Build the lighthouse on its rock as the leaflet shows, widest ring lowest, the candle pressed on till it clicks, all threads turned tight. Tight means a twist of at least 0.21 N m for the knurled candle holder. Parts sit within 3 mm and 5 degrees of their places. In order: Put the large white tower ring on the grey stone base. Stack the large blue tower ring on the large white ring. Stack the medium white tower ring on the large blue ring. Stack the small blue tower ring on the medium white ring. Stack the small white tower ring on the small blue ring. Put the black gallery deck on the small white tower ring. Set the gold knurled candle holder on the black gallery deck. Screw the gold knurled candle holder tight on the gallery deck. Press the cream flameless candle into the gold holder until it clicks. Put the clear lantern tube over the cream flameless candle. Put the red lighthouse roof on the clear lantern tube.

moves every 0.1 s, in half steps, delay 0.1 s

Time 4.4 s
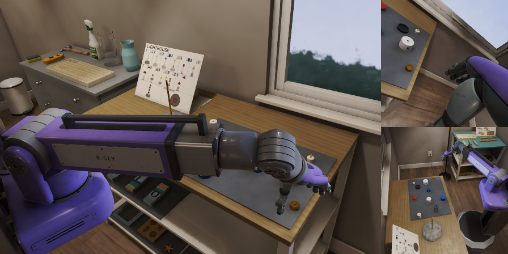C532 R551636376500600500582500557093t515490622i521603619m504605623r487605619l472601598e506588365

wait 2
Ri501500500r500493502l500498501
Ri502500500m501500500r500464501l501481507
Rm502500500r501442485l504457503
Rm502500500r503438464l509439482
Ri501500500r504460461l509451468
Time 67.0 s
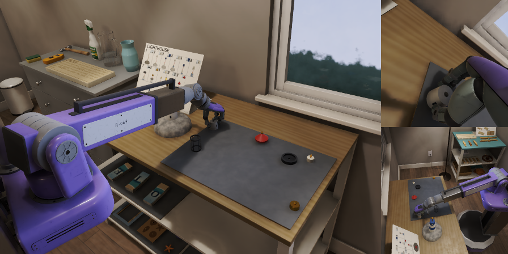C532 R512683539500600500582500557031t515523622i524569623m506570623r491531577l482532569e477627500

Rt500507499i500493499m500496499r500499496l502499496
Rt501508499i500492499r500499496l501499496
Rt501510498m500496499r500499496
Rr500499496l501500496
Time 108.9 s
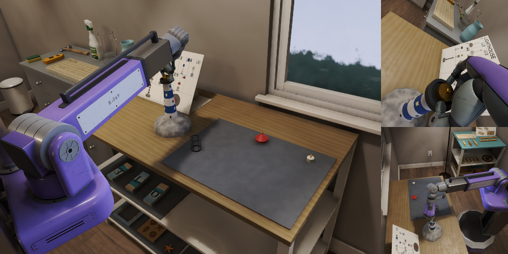C532 R465629550500600500449500586018t517522604i517573605m506537587r491531579l482532571e470582507

Ri499499500
R499498497500502500500t500503499i500497500
R499496497501506498500t500505499i500495500
R501496498501508498500t500505500
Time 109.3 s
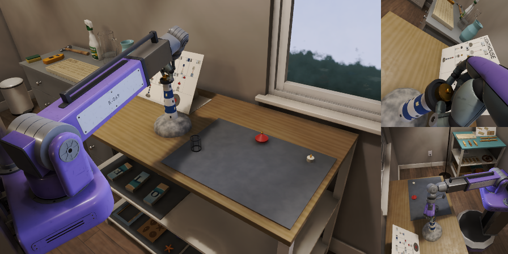C532 R465629550500600500450500586016t517523604i517571605m506537587r491531579l482532571e470582506

R501496498500510500500i501495500
R499496497500510500500t500498500i500499500
R500498496500512500500t500502499i501496498m500499498r500500498l501500499
R500498496500532500500t500507497i501492496m500498496r500499496l502499497
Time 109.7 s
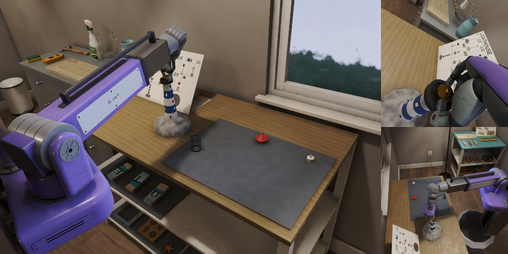C532 R465629550500600500457500590012t517525604i518568606m506537587r491531579l482532571e468581505

R500498496500570500500t501511496i502488494m500498496l502499496
R501498494500602500500i502489495m500498496r500499496l502499496
R499498493501614498500t501512496i502488495m500498496r500499496l502499496
R498498495501614498500m500498496r500499496l501499496
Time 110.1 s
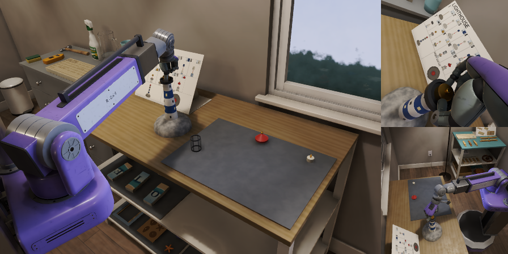C532 R466629549499600499520501598009t517527604i518567605m506534582r491530574l483531565e453582499

R498498495501614498500m500499496r500499496l501499496
R497498496502614496500t502511496m500499496r500499496l501500497
R497498496500614496500m500499496r500499496l501500497
R497498496499614497500m500499496r500499496
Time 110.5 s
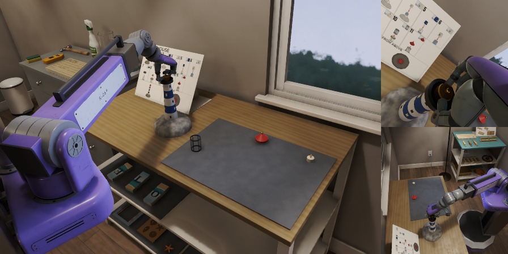C532 R465629549499600500586501551008t517527604i518567605m506532577r492529570l484530561e437582507

R496498498499614497500i502487494m500499496r500499496l500500498
R496498498499614497500
R498498499498614499500m500500497r500500496l500501499
R498498499498594499500
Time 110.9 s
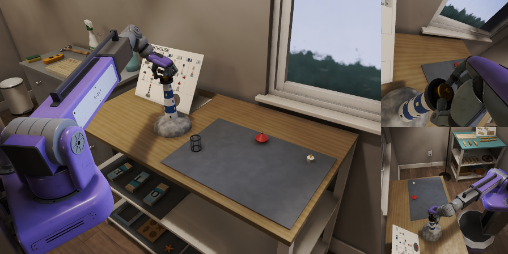C532 R464629549499600501596501471007t517527604i518567605m507532573r492528567l483530558e432581528

R498498499496550498500
Rm500501498r500500497l500501499
R501498498t501509496i502489495
Rt500506498i501492497r500500497
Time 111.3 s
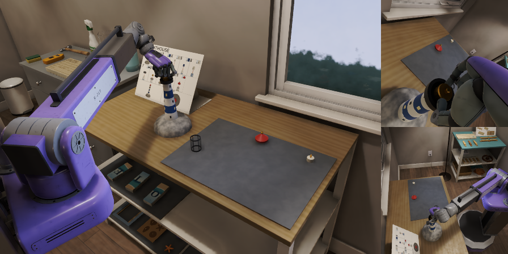C532 R464629549500600500587500451008t517527604i518567606m507533570r492528565l483531556e433581534

R501498498500498500500t501503498i501496498r500500499
R501498498500496500500t500501500i500499500m500499501r500500501l500500501
R501498498500492500500t500499500i500500499
R501498498500488500500i500501500
R502498496500470500500t500498500
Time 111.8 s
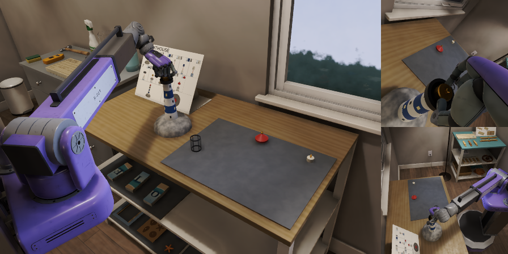C532 R464629549500600500589500455009t517526605i517569606m507532571r492528565l483531557e433581533

R502498496500438500500i500501500
R502498496500412500500t499495501i499504500
R502498496502404501500t499496500
R504498497502400501500t500498500m500501503r500500502l500500502
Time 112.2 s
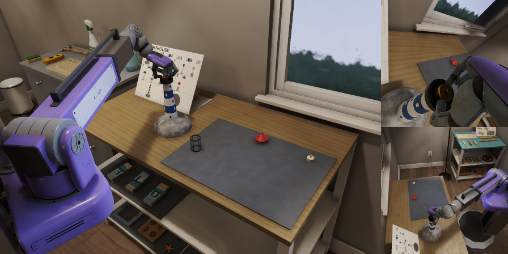C532 R465629549500600499600500492012t517524605i517570606m507532571r492528565l483531557e431581523

R504498497503400499500m500502509r500501506l500499506
R501498498503402499500l500500505
R501498498502400501500m500503509r500500505l500501508
R503498499502400501500m500502506r500501503l500501506
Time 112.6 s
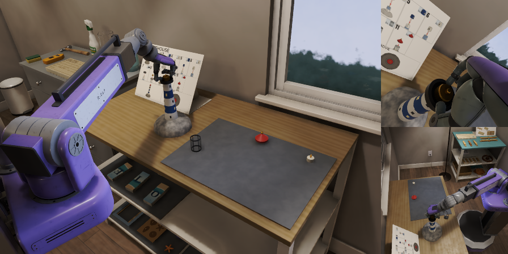C532 R465629549500600499580501560016t517522605i517573606m507533578r492529570l483530561e437582506

R504498500504402502500i500500499m500502505r499501503l500500502
R503498499504400502500r499501502l500501502
R503498499502402501500r499501502l500501502
R502498501501402503500m500500501r500501503
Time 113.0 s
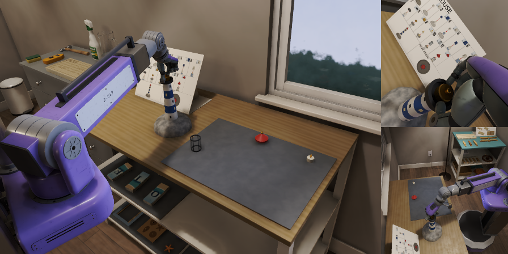C532 R465629549501600499510501599017t517522605i517573605m507536584r491530575l482532566e456582500

R500498500501402503500m500500502l500501502
R500496500501418503500l500500502
R501496498501456503500m500501501l500500503
R501498498
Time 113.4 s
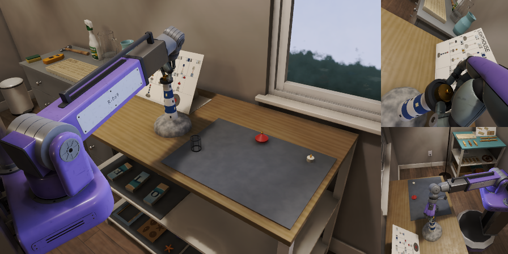C532 R465629550501600500454501589017t517522605i517573605m507536586r491531577l482532568e468581505

hold
hold
R501498498499504502500t500503499i500497500
R502498496500506500500t500505499i500495500
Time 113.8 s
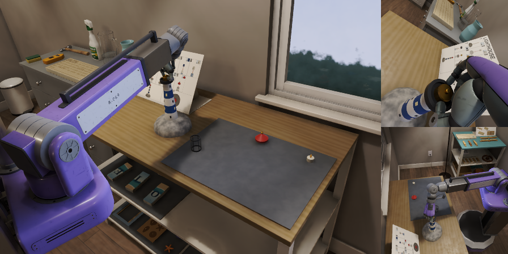C532 R465629550500600500449500586018t517522605i517573605m507536586r491531578l482532570e470581506

R500498496500508500500
R499498497500510500500t500504500i500495500
R499498497500512500500i500501500
R500498496500520500500t500499500i500498499
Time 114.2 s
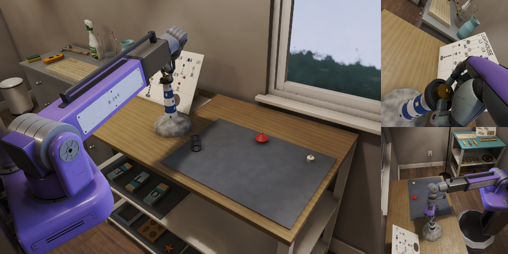C532 R465629550500600500454500589011t517526604i517569605m507536586r491531578l482532570e469581506

R500500496500554500500t501504498i501494497m500499497r500499497l501500498
R500500496500592500500t501508497i502488495m500498496r500499496l501499496
R499498493501610498500t501510496m500498496r500499496l502499496
R498496495501614498500t502511496i502488495m500498496r500499496l502499496
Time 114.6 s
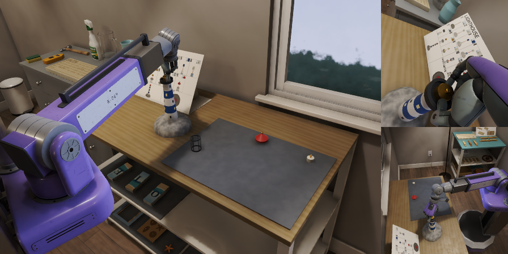C532 R466629550499600499491501600010t517527604i518567604m507536584r492530576l482532568e460582501

R497496494501612498500m500498496r500499496l502500496
R496496495502612496500m500499496r500499496l501499496
R497496496502616496500m500499496r500499496l501499496
R496496498499616497500m500499496r500499496l500500497
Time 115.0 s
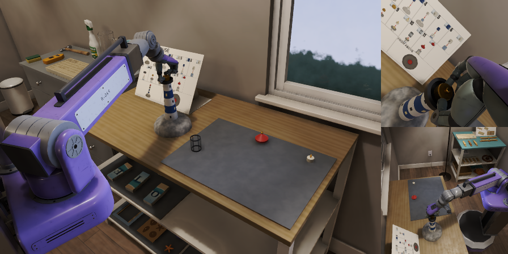C532 R465629549499600499567501574008t517527604i518567605m507533579r492529572l484531562e442582502

R496498498499614497500m500499496r500499496
R496498498499614497500m500499496r500499496l500500498
R498498499499614497500m500499496r500500496l500500498
R497498501496606498500
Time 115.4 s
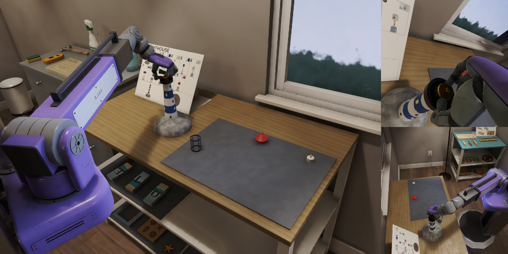C532 R465629549499600501600501499007t518527604i518567605m507532575r492528568l484530559e432581520

R500496500496568498500m500500497r500500497l500501499
hold
hold
Rm500501499r500501498
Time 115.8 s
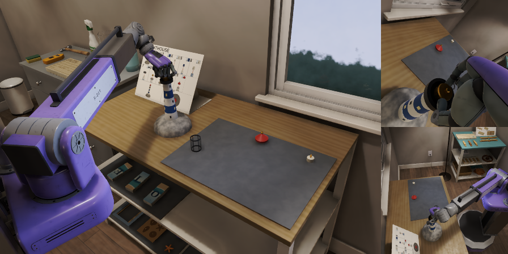C532 R464629549500600500587500451007t517527604i518567605m507532571r492528565l483531557e433581534

Rt501508496i502491496
R501496498500498500500t500503499i500497499m500500501r500500499
R501496498500494500500t500499500i500501500m500499501r500499501
R501496498500488500500
R501498498500480500500t500499500i500501500
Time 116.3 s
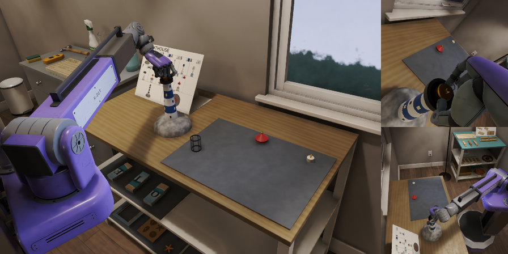C532 R464629549500600500589500455009t517526604i517569606m507532571r492528566l483531557e433581533

R501498498500452500500t500499500
R504498497500420500500t500496500i500503499
R503498495500404500500t499495500i499504499
R502498496500402500500t499497500
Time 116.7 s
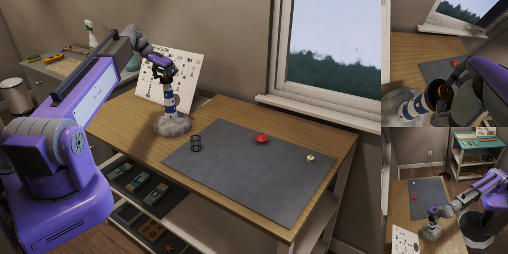C532 R465629549500600499600500503014t517523604i517571605m507532571r492528566l483531557e432581520

R503498499502400501500i500501500m500501507r500500503l499501504
R503498499502400501500t500501500m500502509r499502506l499500508
R504498497503402499500m500502510r499502507l500499508
R504498497503402499500m499503509l500500508
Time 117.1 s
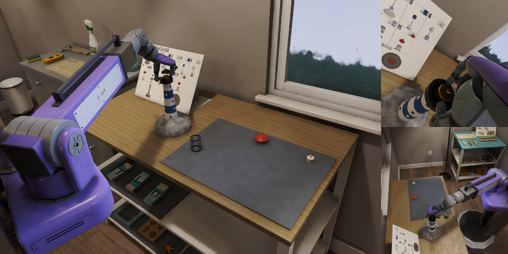C532 R465629549500600499573501569015t516522604i517573605m507533579r492529571l482531563e439582504

R503498499502400501500m499503507r500501503l500501504
R503498499503402504500r500501503l500502504
R503498499503402504500r500501503l500501502
R502496501502400501500m500501501l500501504
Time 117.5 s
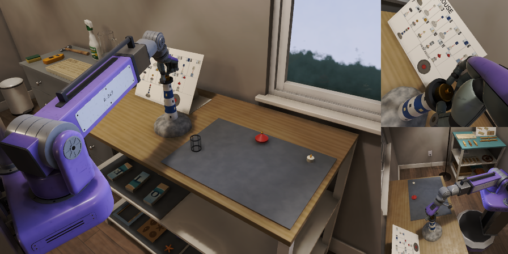C532 R465629549501600499510501600016t517523604i517573605m506536586r492530576l482532568e455582499

R499496502502400501500l500500502
R500498500501406503500r500501501
R501498498500440504500l500500501
R501498498
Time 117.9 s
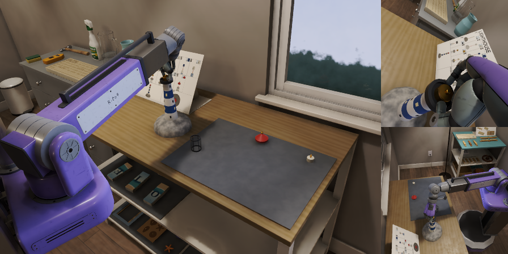C532 R465629550501600500450500587016t517523604i517573605m506536586r491531578l482532570e469581506

R499498497501496503500
hold
hold
R500500496500504500500t501502499i500499500
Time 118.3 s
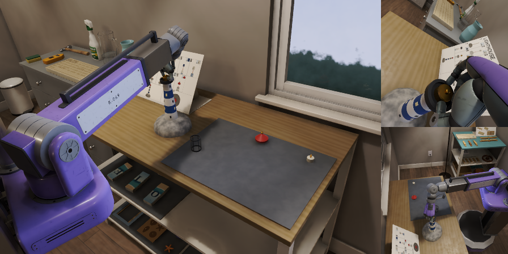C532 R465629550500600500449500586016t517523604i517573605m506536586r491532578l482532570e470581506

R500500496500508500500t501505499i500496500
R499498497500510500500
R499498497500510500500t500504500i500496500
R499498497500510500500t500498500i501496500
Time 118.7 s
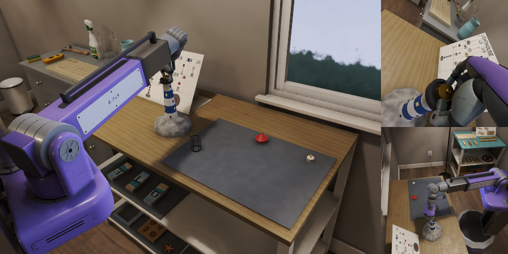C532 R465629550500600500455500589011t517527604i517569605m506536586r491532578l482532570e468582505

R499498497500520500500i500500501
R500498496500554500500t500502499i500496499m500499499r500499498l501500499
R501498494500590500500t500508497i501492496m500498496r500499496l501499497
R499498493500610500500t501511496i502488494l502499496
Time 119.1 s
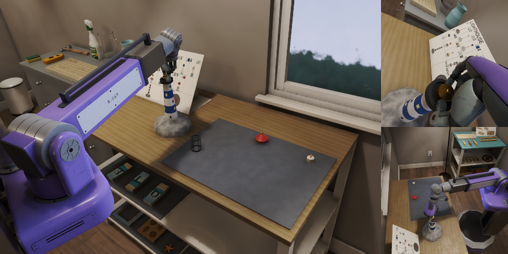C532 R465629550499600499491501600010t517527603i517568605m506535585r492531577l482532569e460582501

R499498493501614498500m500498496r500499496l502499496
R498496495501614498500t502511497i502488495m500498496r500499496l502500496
R498496495499612497500m501499496r500499496l501499496
R498496495499614497500m501499496r500499496l501499496
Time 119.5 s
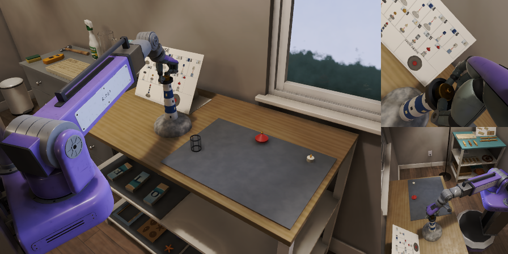C532 R465629549498600499567502574008t517528604i518567605m506533580r492530573l484531563e442582503

R497498496500614496500m500499496r500499496l501499496
R497498496500614496500i502488494m500499496r500499496
R497498496499614497500m500499496r500499496l500500498
R497498496498614499500m500499496r500499496
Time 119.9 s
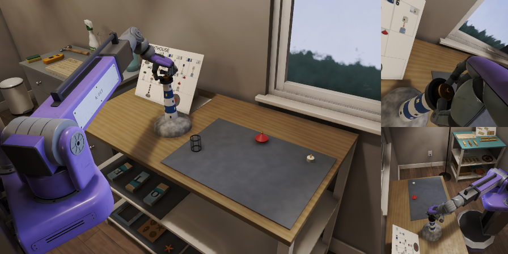C532 R465629549499600501600501500007t518528604i518567605m507532575r492529569l484530559e432582520

R497498496498608499500
R499498497496568498500m500500497r500500496l500501499
R499496497496526498500
hold
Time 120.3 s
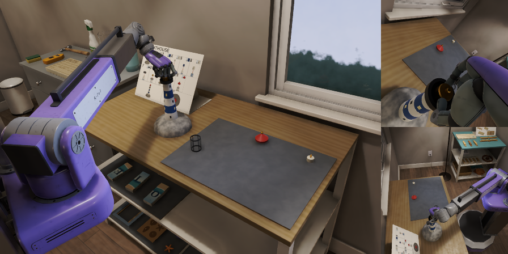C532 R464629549500600500587500451007t518527604i518567605m507532572r492528566l483530557e433581534

Rm500501498r500500497l500501500
Rt500508497i501491496r500500498
R500498496500496500500t500503499i501497499m500500501r500500499l501500500
R500496496500492500500t500499500i500501500m500499501r500500501l500499500
R500496496500488500500
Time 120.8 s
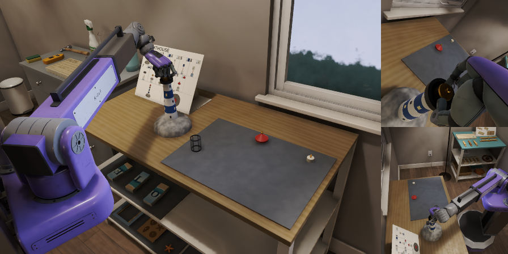C532 R464629549500600500588500452008t518527604i518568606m507532571r492528565l483531557e433581534

R500498496500480500500t500499500i500501500
R502498496500450500500t500499500i500501500
R503498499500420500500t499496500i499503499
R502498496503404499500t499495501i499504500
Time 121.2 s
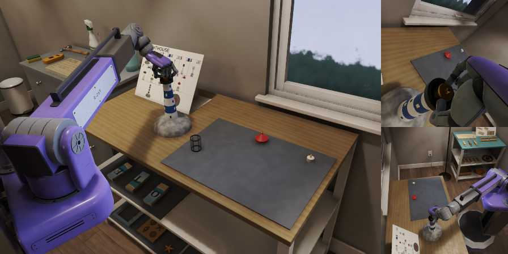C532 R464629549499600499597500477010t518526604i518570606m507532571r492528565l483530557e432581529

R502498496503400499500t499497500
R504498497502400501500i500502500m500501505r500500503l500500505
R503498499502402501500
R503498499503402499500t500501500l500500502
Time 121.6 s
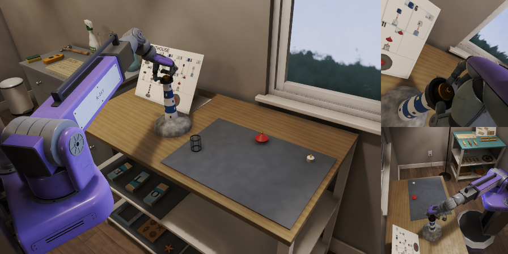C532 R465629549499600499588501547015t517522604i517572605m507532573r492528567l483530559e434582511

R503498499503400499500r500501502l500501501
R504498500502400501500
R504498500504400502500
R504498502504402502500
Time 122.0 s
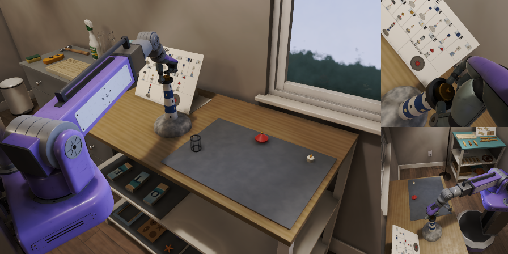C532 R465629549501600499526501596015t517523604i517573605m507533576r492529570l482531561e451582499

R501498503501402503500i499501501
R501498503501400503500
R500498500501406503500
R500498500501440503500
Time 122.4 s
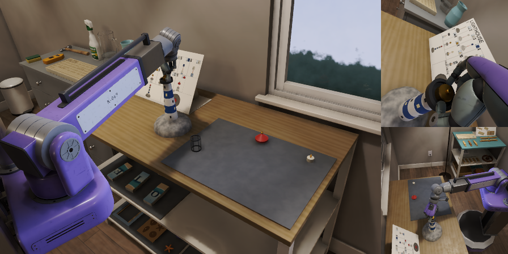C532 R465629550501600500458501591014t517523604i517572605m507533576r492529570l482531561e467581505

R501498498
hold
Ri500501500
Rt500502500i500498500m499504511r499502508l500502510
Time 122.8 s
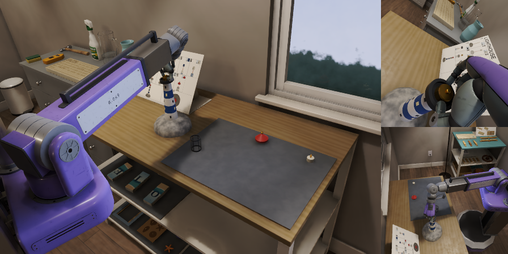C532 R465629550500600500449500586015t517523604i517574606m507533576r492529570l482531561e470581506

R501498498500504500500t501505500i501495500
R501498498500508500500
R501498498500508500500i501495499
R499498497502510501500t499497499i500495499l500500501
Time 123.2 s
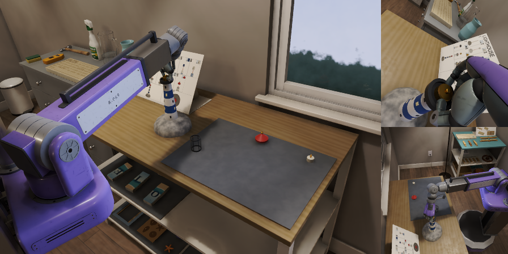C532 R465629550500600499453500588011t518527605i518569606m506536586r491531578l482533570e469581506

R499496497502512501500t499499499i500497499
R499498497500520500500t500505498i501493497m500499497r500499496l501499498
R500498496498554499500t501510497i502489495m500498496l501499496
R501498494501590498500t501510497i502489495m500498496r500499496l502499496
